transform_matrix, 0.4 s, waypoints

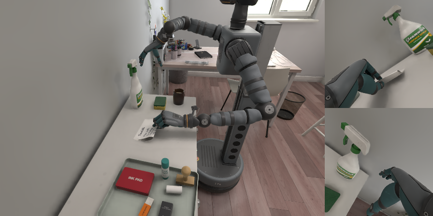R 499 45 1020, 0 0 -100, 100 0 0, 96, tips 15 -12 123, 21 106 124, 4 106 125, -13 107 122, -28 104 102. L 419 390 853, 75 5 -66, -66 -5 -75, 0, tips 15 -36 124, 17 -51 125, 6 -44 73, -10 -41 65, -21 -39 58. Camera 295 984 1378, 12 -81 -57, -99 -14 -2
right matrix: 0.001 1.000 -0.003 0.499 1.000 -0.001 -0.002 0.045 -0.002 -0.003 -1.000 1.020; gripper: 0.096; thumb: 0.015 -0.012 0.123; index: 0.021 0.106 0.124; middle: 0.004 0.106 0.125; ring: -0.013 0.107 0.122; little: -0.028 0.104 0.102
left matrix: 0.070 -0.663 0.745 0.419 -0.998 -0.045 0.053 0.390 -0.002 -0.747 -0.665 0.853; gripper: 0.000; thumb: 0.015 -0.036 0.124; index: 0.017 -0.051 0.125; middle: 0.006 -0.044 0.073; ring: -0.010 -0.041 0.065; little: -0.021 -0.039 0.058

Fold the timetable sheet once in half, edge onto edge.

right matrix: 0.001 1.000 -0.002 0.499 1.000 -0.001 -0.001 0.045 -0.001 -0.002 -1.000 1.020
left matrix: 0.069 -0.665 0.744 0.413 -0.998 -0.046 0.051 0.389 0.000 -0.745 -0.667 0.844; gripper: 0.001; thumb: 0.015 -0.037 0.124; index: 0.017 -0.049 0.125
